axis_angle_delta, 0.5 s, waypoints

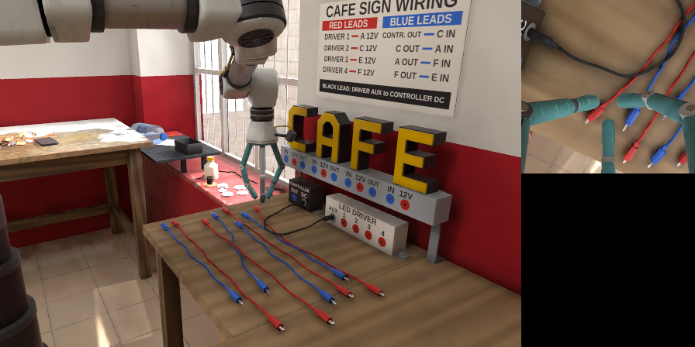R 622 9 55, 0 -1 -100, -100 6 0, 24, tips 0 -18 200, 16 9 199, -16 10 200. Base. Camera 54 -809 433, 54 78 -30, 82 -57 0

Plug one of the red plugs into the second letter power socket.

position: -0.1 0.6 -1.8; rotation: 0.16 -0.05 0.99 1.4; gripper: 2.4; thumb: 0.0 0.0 0.0; index: 0.1 0.1 0.0; middle: 0.0 0.0 0.0
base: -0.1 0.1 0.0
